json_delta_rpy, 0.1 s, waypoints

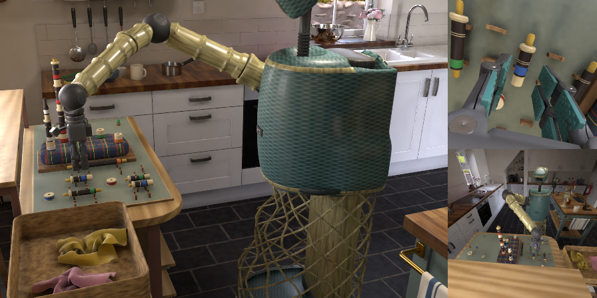R 844 10 94, 0 0 -100, 11 -99 0, 40. Base. Camera 724 1599 741, -22 -91 -36, -97 23 1

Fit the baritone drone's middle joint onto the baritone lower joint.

{"arm": {"position": {"x": 0.1, "y": 0.9, "z": -22.5}, "rotation": {"roll": 0.0, "pitch": -0.1, "yaw": 0.0}}, "base": {"forward": -0.1, "left": 0.0, "turn_left": 0.0}}
